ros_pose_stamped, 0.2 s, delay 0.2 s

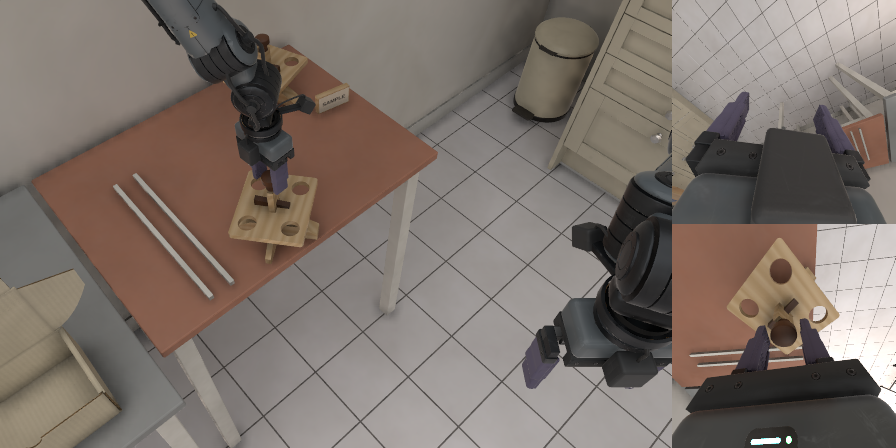R 14 -416 163, 0 0 -100, 68 73 0, 44. L 463 -32 363, 0 0 -100, 0 -100 0, 94. Base. Camera 687 -293 935, -59 0 -81, 0 100 0
right_pose: {position: {x: 0.0140, y: -0.4161, z: 0.1632}, orientation: {x: -0.367, y: -0.930, z: 0.001, w: 0.002}}
right_gripper: {position: 0.0441}
left_pose: {position: {x: 0.4625, y: -0.0324, z: 0.3629}, orientation: {x: -1.000, y: 0.000, z: 0.000, w: 0.000}}
left_gripper: {position: 0.0940}
base: {forward: 0.0000, left: 0.0000, turn_left: 0.000}

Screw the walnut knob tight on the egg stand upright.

right_pose: {position: {x: 0.0137, y: -0.4158, z: 0.1639}, orientation: {x: 0.103, y: -0.995, z: 0.001, w: 0.001}}
